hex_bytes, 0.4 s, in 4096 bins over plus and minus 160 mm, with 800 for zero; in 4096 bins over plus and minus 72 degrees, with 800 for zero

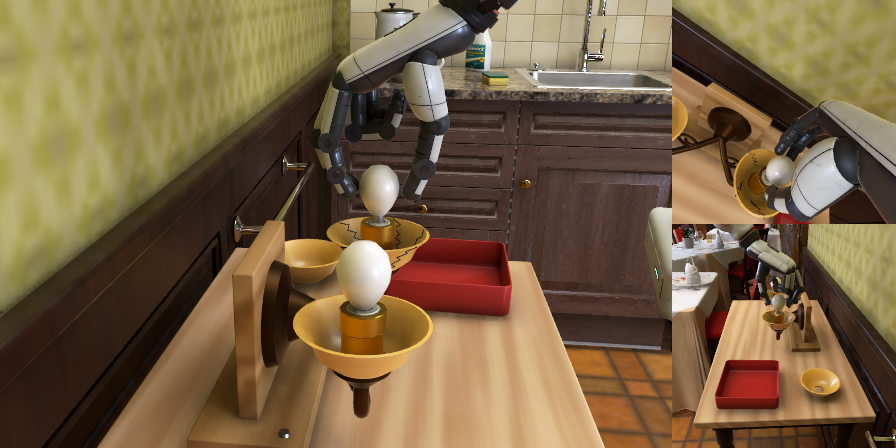R 50 206 733, -1 100 0, -98 -1 19, 48, tips 21 32 177, 33 101 178, 9 101 178, -14 57 94, -30 55 84. Camera 413, 0 33 94, 100 -1 0

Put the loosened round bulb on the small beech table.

8017F480A800800800AA47FA82A8017FA7E98078007E47FF800800800800800800
